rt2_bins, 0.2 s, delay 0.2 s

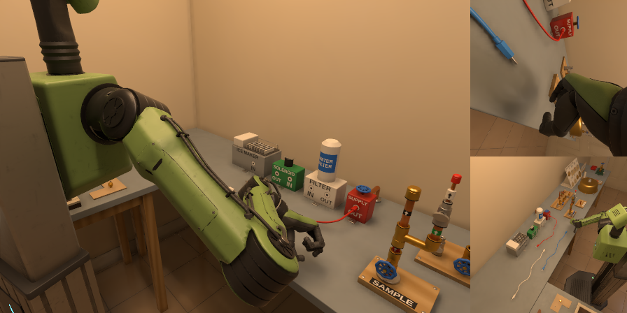R 276 -487 53, -41 -54 -73, 83 -56 -5, 15, tips 17 26 106, 17 68 108, 6 44 74, -10 41 66. Base. Camera -269 -585 567, 79 46 -40, 50 -86 0

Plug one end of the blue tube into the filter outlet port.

0 129 128 128 128 128 128 216 128 128 128 128 128 128 128 128 128 128 128 128 117 128 148
